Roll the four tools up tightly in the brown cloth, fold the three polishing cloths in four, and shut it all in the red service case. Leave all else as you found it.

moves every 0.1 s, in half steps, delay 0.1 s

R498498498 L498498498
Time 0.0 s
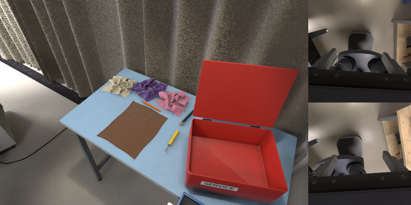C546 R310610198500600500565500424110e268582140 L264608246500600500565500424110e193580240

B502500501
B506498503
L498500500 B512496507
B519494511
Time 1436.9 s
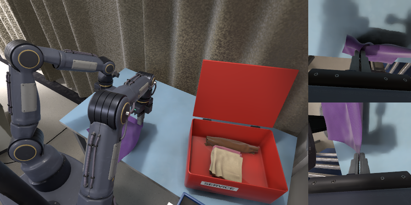C546 R487687398488597481552522582002e474599340 L442686424489597481585499447002e398590391

R519508529498500500500 L519508529498500502500
R519508529 L519508529
R519508529498500502500 L519508527
R519508527 L519506527500500500500
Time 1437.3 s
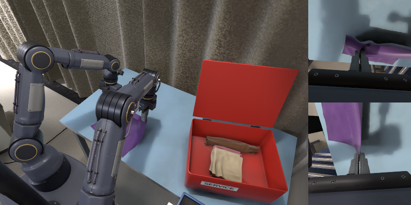C546 R491689405488597480552524582002e476606346 L446688430488597480585500447002e404594395

R519508525 L517508527
R519508527498500500500 L517508527498500500500
R519508527 L517508527
R517506526 L517506526498500502500
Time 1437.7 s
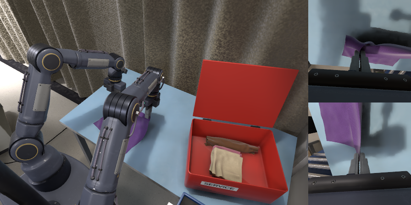C546 R495690411487597479552525582002e479613352 L450690436487597478585499447002e409598399

R514504520 L514506520
R508504513 L509504515
R505502507 L505502507
R502500502 L502498502
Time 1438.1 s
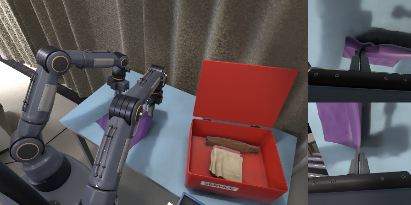C546 R498692415487597479552525582002e480617355 L452691441487597478585500447002e412602401

R502498498498500502500
L500498498
hold
hold
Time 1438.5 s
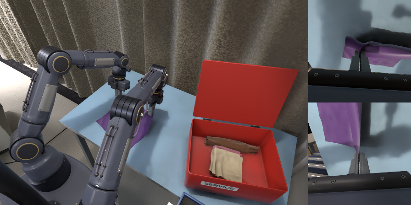C546 R498692415485596478552526581002e481618355 L453691441487597478585500447002e412602401

R497500494502500498500 L497500494500502500500
R494504491 L495502493502502500500
R487506486504502497500 L489502486504504497500
R484510480506502497500 L484504480506504497500
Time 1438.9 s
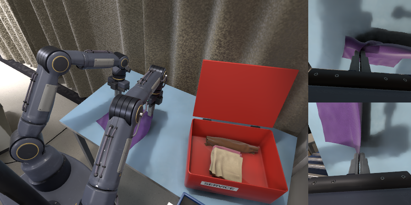C546 R497693414487597479553525581002e480616354 L452692440487597479584500446002e411601401

R482508477507504495500 L482506479507506495500
R480510477507504495500e478468481 L482506479507506495500
R480512477507504495500 L482506479507506495500
R480512477507504495500 L482506479508504497500
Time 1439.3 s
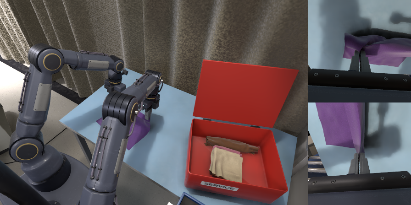C546 R493695410490598485556519581002e476608349 L448694436490598484582500443002e406596397

R482512477505504495500 L484508478506504497500
R482510477505504495500 L484508478506506497500
R482512479506504497500 L484510480505506495500
R484512478506504497500 L484512480505504495500
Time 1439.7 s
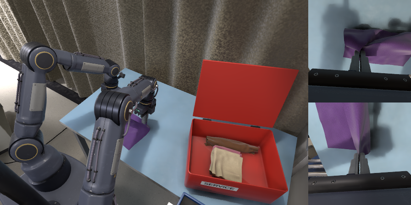C546 R489698406492599489559514580002e473603345 L445696432492599489580500440002e402593394

R484514480506504497500 L484514480506504497500
R484514480506504497500 L485514482504504497500
R484514480504504497500 L485514482504504497500
R485512482504504497500 L485516482504504497500
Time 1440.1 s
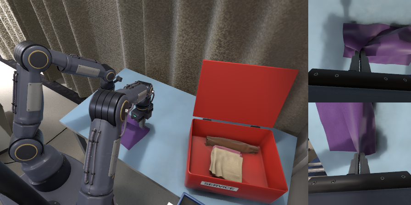C546 R486701402494600493561510578002e471600342 L442699428494599492579500438002e399591393

R485514482503504495500 L485516482506506497500
R484514480503504495500 L485514482506504497500
R484514480504504497500 L485514482504504497500
R487512482506504497500 L487514482504504497500
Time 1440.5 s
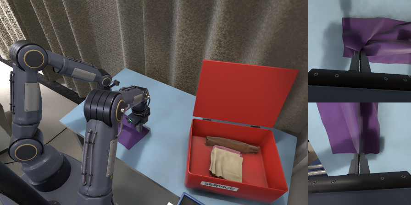C546 R483704398496600495563506577002e468598341 L439703425496600495577500436002e397590391

R489514482504504497500 L487516484504504497500
R486514480504504497500 L489516484504504497500
R487514482 L489518486502504498500
R489514482504502497500 L489518486502504498500
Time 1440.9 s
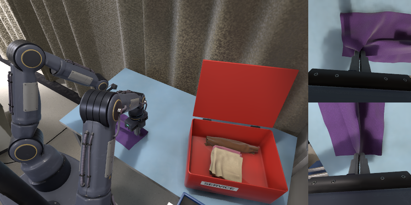C546 R480707395498600497566503575002e467597339 L437706422497600497575500434002e396590391

R489514484504502497500 L489518486502502498500
R489514482504504497500 L489516486504502497500
R487514482 L487516486504502497500
R489514484502502498500e484498501 L489514486
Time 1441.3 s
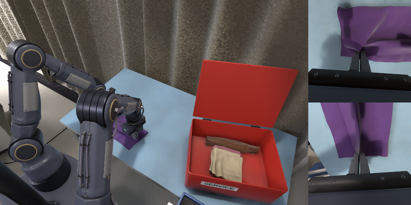C546 R478710392499600499567501574002e465596338 L435710420499600499574500433002e396590391

R489512486 L490514488502502500500
R490510488 L490512488
R492510487 L492510489
R492510489 L492508491
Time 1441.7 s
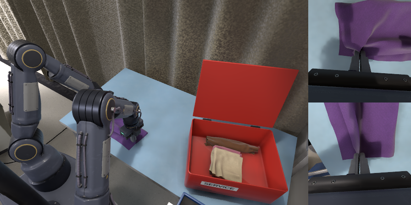C546 R476713389500600500567500574002e463596339 L432713418499600500573500432002e397590391

R494506491 L495506493
R497504494 L497504494
hold
R500500498
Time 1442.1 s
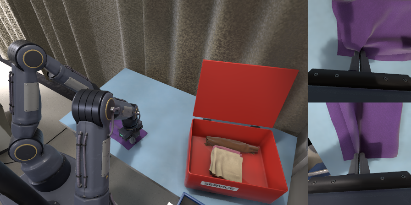C546 R475714389500600500567500574002e463596339 L432714417499600500573500432002e397590391

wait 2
L497498496
R497500496502500500500 L495500495
L494502491502498498500
R498500498502498500500 L494502489
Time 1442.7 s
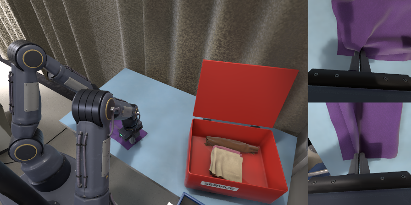C546 R475714388500600500567500574002e463596339 L431715416500600500574500432002e397590391

R498502498 L494502491500496500500
R498504498 L495502493500498500500
R498504498 L497504492
R498504498 L499504494
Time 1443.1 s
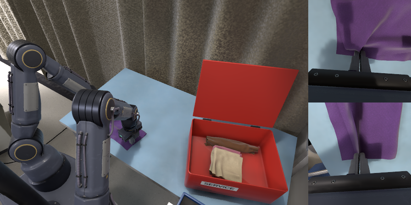C546 R475715389500600501567500575002e462596339 L430715415501600500575500434002e397590391

R498504498 L502504498
R498504498 L502502498
hold
R500500498
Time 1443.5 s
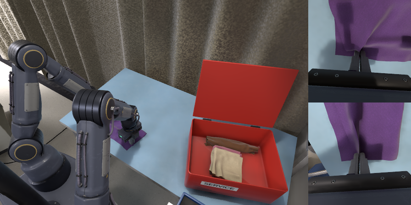C546 R474716389500600500567500575002e462597340 L431716415500600500575500434002e398590391

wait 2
L500500498
R500500498
L500500498
L500500498
hold
R500500498 L500502498
R499500496500500500510 L498500500500498500510
R497500494500500500506 L496498503500498500506
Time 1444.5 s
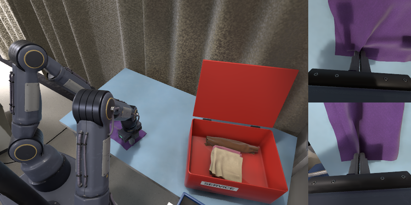C546 R474716389500600500567500575002e462597340 L430716415500600500575500434002e398590391

R495498493500500500509 L494498503500500500509
R494498491 L492498503
R496500490500500500515 L492500503500500500506
R497500492 L493500505
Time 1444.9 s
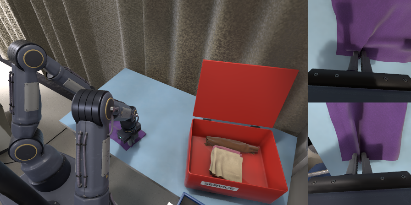C546 R474716387500600500567500575016e462596339 L429716416501600500575500434013e397590392

R495500493500500500505 L493502505500500500505
R494500491 L493502505
R494502491500500500506 L492502503502500500506
R494502491 L490500504
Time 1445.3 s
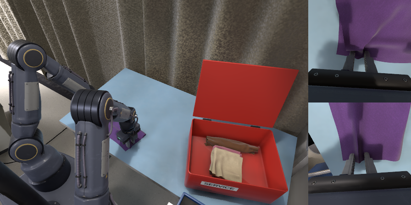C546 R473717386500600500567500575028e462596339 L428717417501600500575499434027e396590392

R495500493500500500506 L490500504500500500506
R496500490 L491502506
R497500492
L496500501
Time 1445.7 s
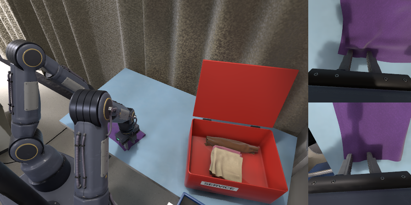C546 R472717385500600500567500575034e461596338 L427717418501600500575499434033e395590393

hold
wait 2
R502498498 L500498498
R500494498 L500494498
R500486498 L500486498500500502500
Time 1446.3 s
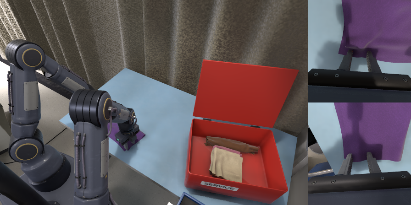C546 R472716385500600500567500575034e461595338 L426716418501600500575499434033e395590393

R499480496500500500503 L500480498500500502503
R503476495500504500500 L502476498
R505474495500510500507 L506476497500500500507
R507474495500520500500 L510476498
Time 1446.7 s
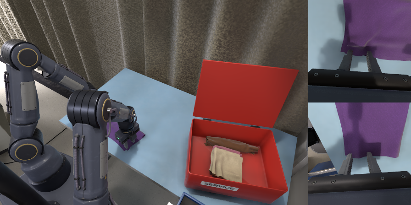C546 R472713384500600500568500573034e461594336 L426713418500600500575500434039e393589391

R510476490500528500506 L514478498500502500503
R514478487500534500500 L516482499
R516478487500538500503 L518484499500502500504
R516480487500540500500 L518484499
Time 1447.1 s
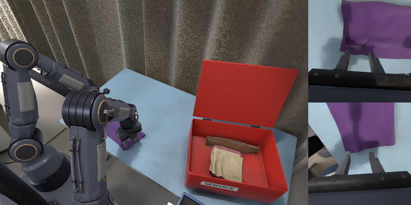C546 R475707383500600500583500555047e460591331 L430708419500600500574500433047e392588389

R518480487500540500503 L518484499500502500503
R518480487500540500500 L520484499
R516480487500540500500e484494489 L520484499500502500500
R514482487500540500500e482494491 L520486500
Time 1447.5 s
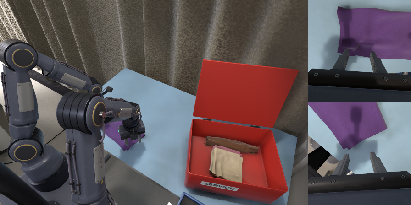C546 R478704381500600500595500532050e459589329 L433706419500600500574500432050e392587388

R512484490500540500500 L522488498500502500500
R512488490500540500500 L528490497
R510492490500540500503 L532492496502502500503
R508492490500540500500 L534494496
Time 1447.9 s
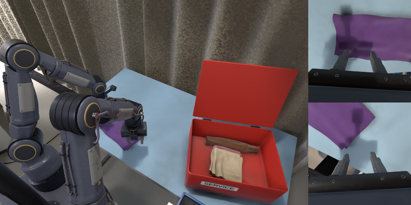C546 R481701379500600500600500504050e456588327 L439703419500600500573500432050e394588388

R507494491500540500504 L536494498500500500500
R507496491500540500500 L536496498
R507496491500540498500 L536496498
R507496491500540500500 L534496496
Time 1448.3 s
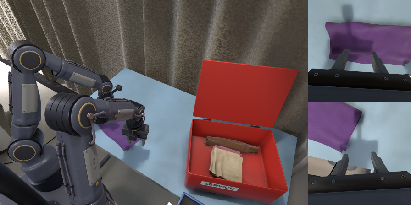C546 R483700377500600500596500472054e453588327 L447703419500600500573500431053e400589388

R507494491500540500500 L536494496
R507494491500540500500e481504505 L538494495500500500503
R507496491500538500500 L536494496
R505496493500534500500 L530496497
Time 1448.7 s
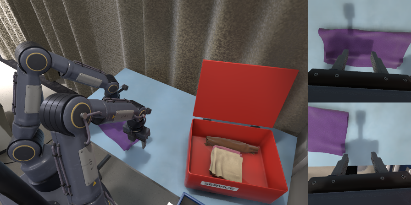C546 R484699375500600500584500446054e450589327 L454702418499600500573500431056e405590389

R505496493500530500500 L526496497
R503496495500522500500 L520496499
R503498495500514500500 L514498498
hold
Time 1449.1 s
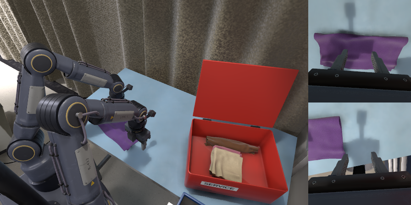C546 R485699375500600500574500432054e448589327 L459701418499600500573500431056e407592389

R500498498500502500500
R498498498
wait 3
L500504500
L502510500
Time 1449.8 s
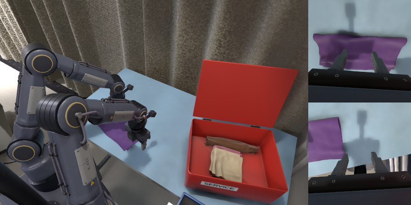C546 R485699375500600500573500432054e448589327 L459701418500600500573500431056e408592389

L502520502
L504528501
L504534501502500500500
L504536501
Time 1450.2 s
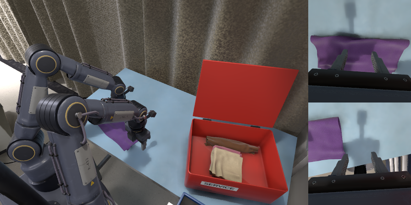C546 R485699375500600500573500432054e448589327 L460705419499600500573500431056e410593390

L500534500
L500528500
L500520498
L500514498
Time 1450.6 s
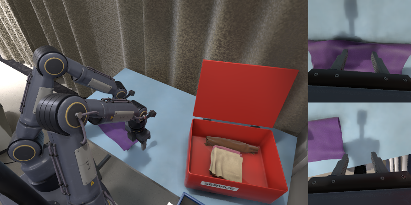C546 R485699375500600500573500432054e448589327 L460712419500600501573501431056e414596392

L500510498
L500506498
hold
hold
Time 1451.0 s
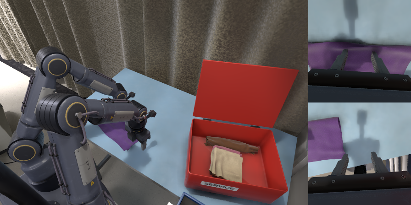C546 R485699375500600500573500432054e448589327 L460715419500600501573501431056e415597393

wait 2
L500502498
L500504498
L500506498
L498506498
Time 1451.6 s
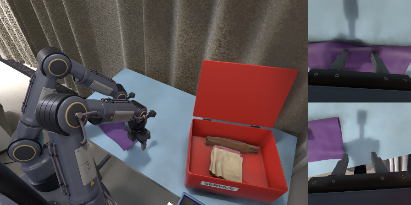C546 R485699375500600500573500432054e448589327 L460716419500600501573501431056e416598393

L498506498
L500504498
L500504498500500500497
R500500498 L500506498500500500490
L500504498500500500490
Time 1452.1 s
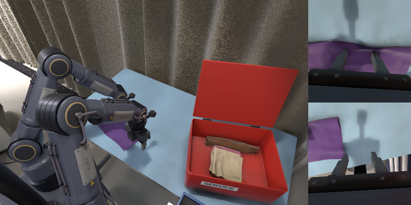C546 R485699375500600500573500432054e448589327 L460717419500600501573500431056e416598393

L498504498500500500506
hold
L498504498500500500505
hold
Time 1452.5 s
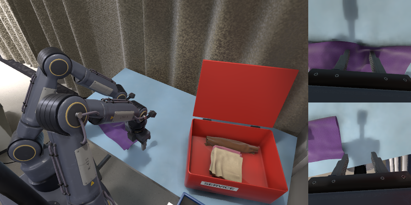C546 R485699375500600500573500432054e448589328 L460717419500600500573500431046e416598393

hold
hold
hold
hold
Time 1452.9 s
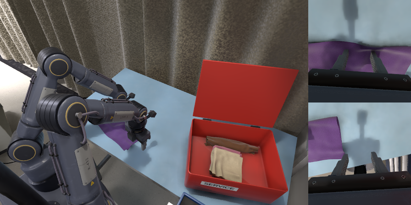C546 R485699375500600500573500432054e448589328 L460717419500600500573500432052e416598394

hold
hold
hold
hold
hold
hold
hold
hold
hold
hold
hold
hold
hold
hold
hold
hold
hold
hold
hold
hold
hold
hold
hold
hold
hold
hold
hold
hold
hold
hold
hold
hold
hold
hold
hold
hold
hold
hold
hold
hold
hold
hold
hold
hold
L498506498500500500495
hold
L498504498500500500495
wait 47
L500504498500500500495
hold
hold
